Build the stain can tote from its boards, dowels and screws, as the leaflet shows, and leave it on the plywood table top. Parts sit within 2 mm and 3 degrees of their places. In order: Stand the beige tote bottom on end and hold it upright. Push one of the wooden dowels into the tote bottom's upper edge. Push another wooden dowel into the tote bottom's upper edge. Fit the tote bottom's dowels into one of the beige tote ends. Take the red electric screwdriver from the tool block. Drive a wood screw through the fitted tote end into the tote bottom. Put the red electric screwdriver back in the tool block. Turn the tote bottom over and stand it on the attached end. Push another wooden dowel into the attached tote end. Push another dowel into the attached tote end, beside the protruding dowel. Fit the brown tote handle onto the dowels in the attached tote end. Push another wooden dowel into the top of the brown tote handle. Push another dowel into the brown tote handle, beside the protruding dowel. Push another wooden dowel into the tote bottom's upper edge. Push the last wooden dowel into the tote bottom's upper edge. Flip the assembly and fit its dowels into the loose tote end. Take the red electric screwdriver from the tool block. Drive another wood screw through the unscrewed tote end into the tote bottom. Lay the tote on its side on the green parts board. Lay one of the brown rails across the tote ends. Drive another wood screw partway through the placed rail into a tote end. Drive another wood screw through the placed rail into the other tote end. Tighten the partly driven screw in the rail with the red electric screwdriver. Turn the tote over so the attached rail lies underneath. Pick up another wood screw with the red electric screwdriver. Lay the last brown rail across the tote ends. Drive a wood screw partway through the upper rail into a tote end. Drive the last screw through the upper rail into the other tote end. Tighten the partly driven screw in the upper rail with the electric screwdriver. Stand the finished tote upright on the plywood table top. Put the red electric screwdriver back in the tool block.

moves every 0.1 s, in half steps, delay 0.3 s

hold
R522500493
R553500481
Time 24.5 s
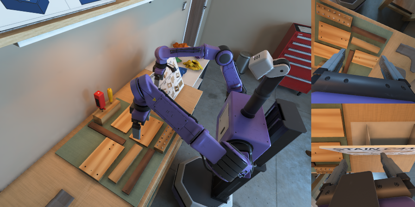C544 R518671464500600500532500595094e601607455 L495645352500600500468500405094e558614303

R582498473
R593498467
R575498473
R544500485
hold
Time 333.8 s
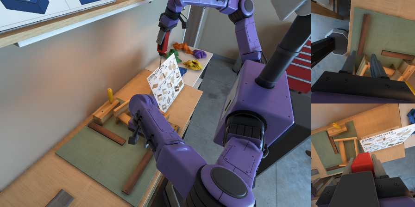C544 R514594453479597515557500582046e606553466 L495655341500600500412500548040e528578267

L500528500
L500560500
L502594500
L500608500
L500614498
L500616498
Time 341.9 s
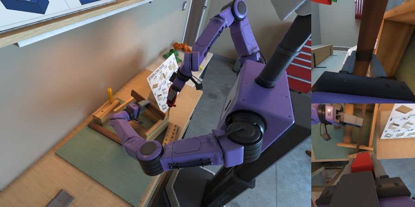C544 R530644401476597510536500593046e591553453 L500675419566512574489599494039e506634314

R504558491
R502526498
hold
L502500500
hold
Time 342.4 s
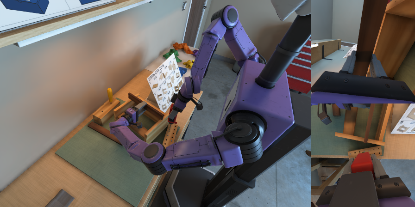C544 R533665391476597508530500595046e580559443 L498679420563499578500600501039e510643318

R500498500
hold
R500500502
R500500502
hold
hold
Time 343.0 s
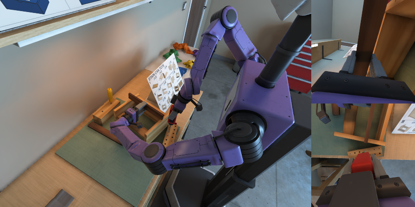C544 R533666391476597508530500595046e580559443 L498679420563500578500600501039e510643318

hold
R501508496
R499518494
R499522494
R499518496
R500512498
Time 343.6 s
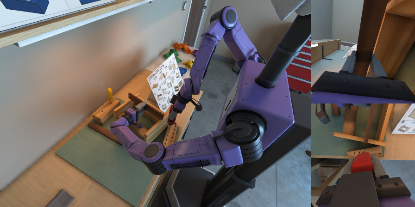C544 R533666391476597508530500595046e579559443 L498679420563500578500600501039e510643318

R502510500
R502506500
hold
R502496500
R502488500
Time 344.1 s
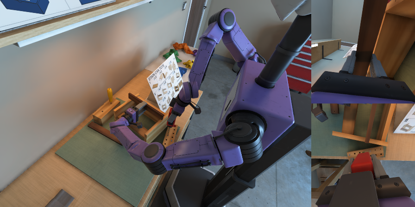C544 R533670391476597508530500595046e577561440 L498679420563500578500600501039e510643318

R500480500
R500474498
R502470500
R502468500e513492515
R500464500
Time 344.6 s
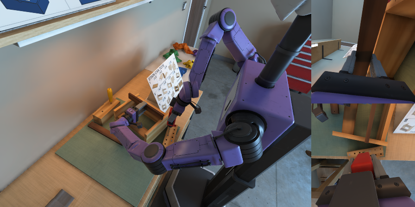C544 R533669391476597508530500595046e578560441 L498679420563500578500600501039e510643318

R500464498
R500464500
R502468500
R502478500
hold
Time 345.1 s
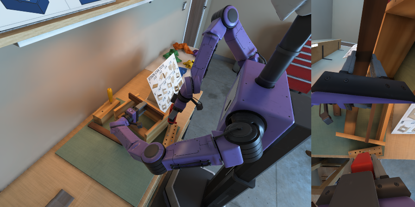C544 R533663391476597508531500595046e581558443 L498679420563500578500600501039e510643318

hold
hold
R500526500
R500550498e474520486
R502548498
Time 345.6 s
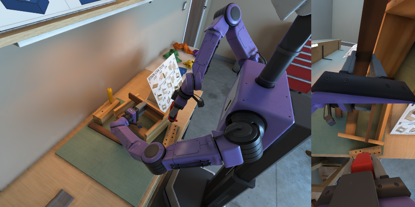C544 R533659391476597508530500595046e583556444 L498679420563500578500600501039e510643318

R502526498
hold
hold
hold
hold
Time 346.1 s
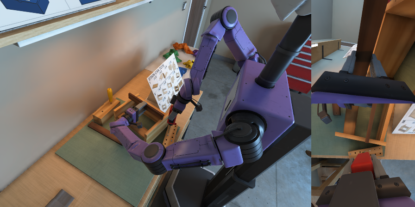C544 R533666391476597508530500595046e579559442 L498679420563500578500600501039e510643318

hold
R498508500
R498516502
R498520502
R498516500
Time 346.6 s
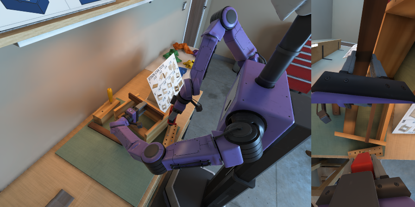C544 R533666391476597508530500595046e579559442 L498679420563500578500600501039e510643318

R500514500
R502512500
hold
hold
R502496500
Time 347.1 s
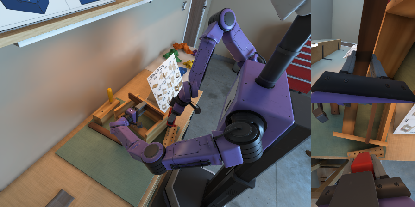C544 R532670391476597508531500595046e577561441 L498679420563500578500600501039e510643318

R500488500
R498480500
R500474500
R502470500e511494515
R502468500
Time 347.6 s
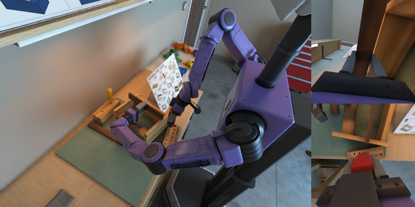C544 R532670391476597508530500595046e577561440 L498679420563500578500600501039e510643318

R500464500
R500464500
R500464500
R502468498
R502478498
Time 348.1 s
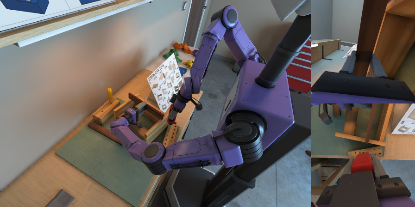C544 R532663391476597508530500595046e580559443 L498679420563500578500600501039e510643318

hold
hold
hold
R500526500
R500548500e476520489
